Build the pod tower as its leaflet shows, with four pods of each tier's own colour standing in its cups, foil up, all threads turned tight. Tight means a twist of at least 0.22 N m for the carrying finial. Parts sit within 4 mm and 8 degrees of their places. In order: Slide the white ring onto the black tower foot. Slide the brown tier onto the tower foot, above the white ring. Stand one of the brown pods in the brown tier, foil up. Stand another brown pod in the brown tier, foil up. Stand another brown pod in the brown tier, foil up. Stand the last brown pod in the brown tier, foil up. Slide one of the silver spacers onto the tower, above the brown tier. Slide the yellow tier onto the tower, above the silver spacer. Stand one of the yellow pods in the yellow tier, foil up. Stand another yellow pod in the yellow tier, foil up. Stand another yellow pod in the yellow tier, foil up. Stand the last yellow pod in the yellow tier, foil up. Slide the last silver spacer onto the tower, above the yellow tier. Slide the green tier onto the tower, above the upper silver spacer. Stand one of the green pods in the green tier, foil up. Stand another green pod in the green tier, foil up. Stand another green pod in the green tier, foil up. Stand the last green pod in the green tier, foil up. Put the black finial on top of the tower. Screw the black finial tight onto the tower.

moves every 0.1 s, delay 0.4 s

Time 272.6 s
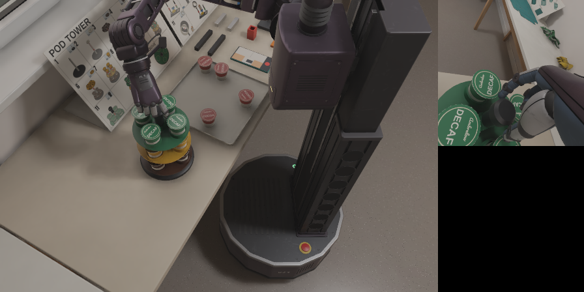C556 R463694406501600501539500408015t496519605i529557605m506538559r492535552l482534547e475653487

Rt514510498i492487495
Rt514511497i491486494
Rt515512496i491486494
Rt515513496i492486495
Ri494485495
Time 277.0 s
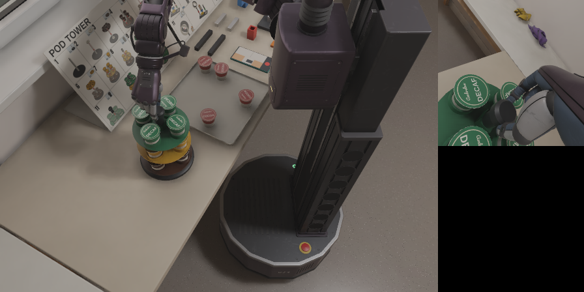C556 R463694406502600500482500402016t509518604i514557605m506538553r492534548l482535543e479640493

R502500498500505500500t516534485i503471487r500501500
R502500498500505500500
R502499498500507500500
R502499498500512500500t515535485i505473489
R502500498500498500500
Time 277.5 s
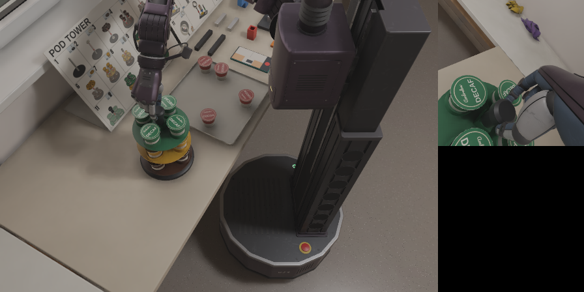C556 R463694406502600500473500404016t509518604i516557605m506538553r491535547l482535542e480638493

hold
R503500498500494500500
hold
hold
R502499498
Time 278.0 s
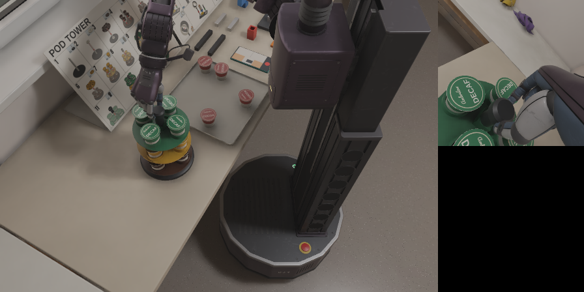C556 R462694407502600500469500405016t514518604i513557605m506538553r491536547l482535543e481636493

hold
Rt510534486
hold
Rt507523493i502481494
Rt502506499i500495499
Rt500498500i500501500
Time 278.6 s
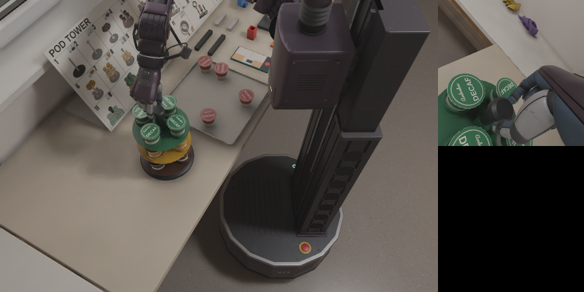C556 R462694407502600500471500404016t515518604i514557605m506538553r491536547l482535543e480637493

Rt501497500i500503500
Rt502493499i501507500m500500501r500500501l500500501
Rt500492499i500511500m500499504r500498503l500499503
Rt499494500i500508500m500500505r500498505
Rt498499500i499503500m500500505r500499503l500499503
Rm500500505r500500502
Rm500499504r500500502l501498503
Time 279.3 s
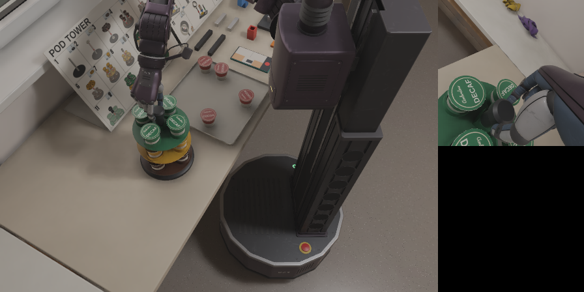C556 R463693406502600500471500404022t515514604i513561605m506538553r491536547l482535543e480637493

Rm500499503
Rl501499502
Rm500500501r500500502l500500502
hold
R502500499500493500500r500500502
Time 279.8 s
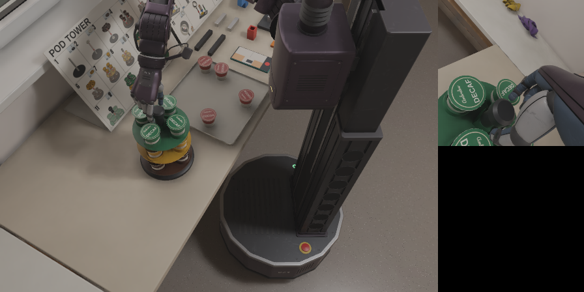C556 R462693406502600500471500404029t513510604i513568605m506537560r492534552l482534547e480637493

R503500498500484500500
R502501498500477500500
R501500498500475500500
R501500499500474500500
R501500499500474501500
R501500499500475501500
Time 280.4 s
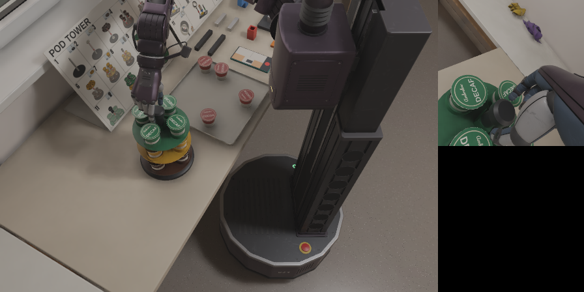C556 R463693406502600500480500402029t513510604i513567605m506536562r492534555l482533550e479640494

R501500498500475500500e494511486
R501500499500481500500
hold
hold
hold
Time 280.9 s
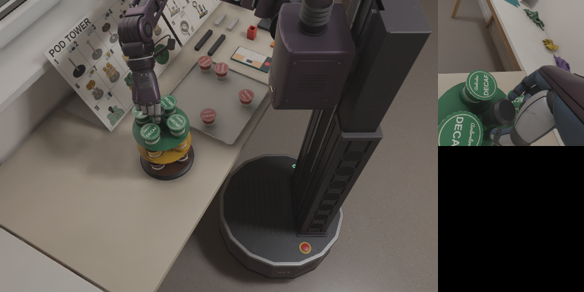C556 R463694406501600500523500403029t513510604i513567605m506536562r492534555l482533550e476651491

Rt500509500i500492500
Rt500513500i500488500
Ri500488500
Rt500510500i501489500
Rt500506499i501491498
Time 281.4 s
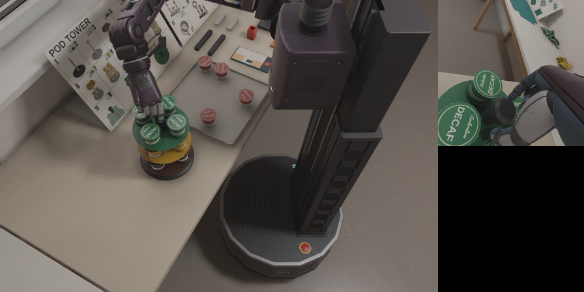C556 R463694406501600500539500408029t513510604i513567605m506536562r492534555l482533550e475652488

Rt501518495i503480493m500500498r500500498l501501498
Rt503530489i505470486m500500497
R501500499t503530488i505470486r500500498
R501500499501502500500t504533487i506468486m500500497r500500498l500500498
R502500499501507500500t503532487m500500497r500500498
R502499500500511500500r500500498l500500498
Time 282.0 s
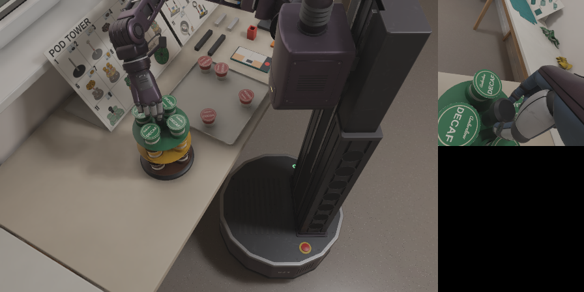C556 R463694406501600500539500408016t513519605i512558605m506537561r492534554l482533549e475652488

R502500500500514500500m500500497r500500498l500500498
R501500499500515500500
R501499499500516500500t508532487m500500498r500500498l500501498
R500499499500515500500m500500498r500500498
R500499499500515500500
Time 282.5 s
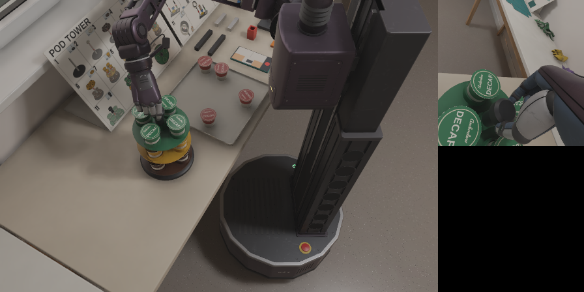C556 R463694406501600501530500404015t510519604i512558605m506537557r492534551l482533546e475651489

R500500499500514500500e505486505
R500500499500511501500t514533487i505470486m500501499r500501498l500501499
R499499500500508501500
R499499500500506500500t517533487
R500500499500499500500
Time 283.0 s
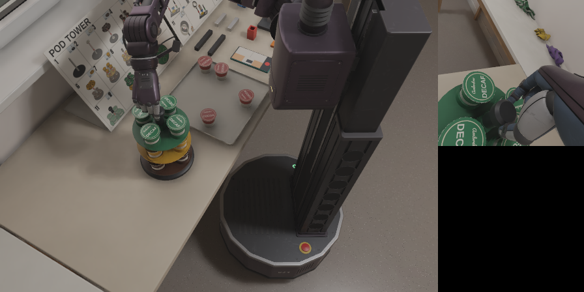C556 R463694406502600501505500400014t505519604i513557605m506537554r492534549l482534544e477647492

Rt518533487r500501499
hold
Rt518534486i504471487
R501500499
Rt513523493i502480493
